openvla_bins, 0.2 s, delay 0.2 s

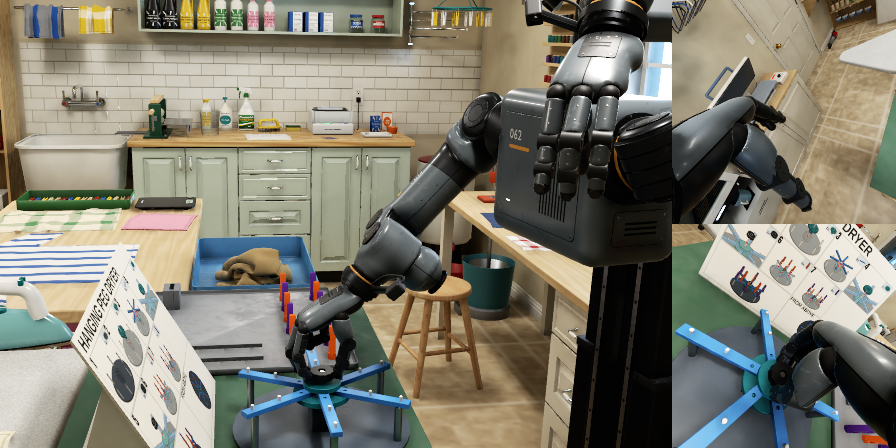R -22 228 1171, 0 97 23, -100 2 -9, 29, tips 16 24 123, 26 70 124, 6 69 124, -13 42 57. L 226 -51 728, -1 97 25, 47 -21 86, 96, tips 17 13 122, 29 -106 123, 6 -107 125, -18 -107 121. Base. Camera 605, 2 -97 -24

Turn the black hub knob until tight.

128 128 129 130 128 128 84 128 123 129 128 132 129 128 132 128 128 127 128 128 128 128 128 128 128 255 128 128 128 128 128 128 128 128 128 128 128 128 128 128 128
